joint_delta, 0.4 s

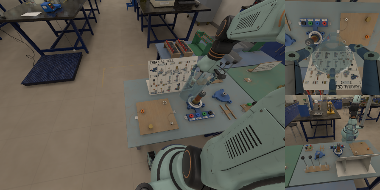R joints 26 1 109 3 65 -88, 357 -165 326, 0 1 -100, 49 87 1, 93, tips 0 -56 147, 47 27 147, -46 26 146. Torso joints 304. Base. Camera 41 198 718, 56 -9 -82, -16 -99 0

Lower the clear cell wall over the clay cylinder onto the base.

R604584355503566399485t500515499i478488497m522488497
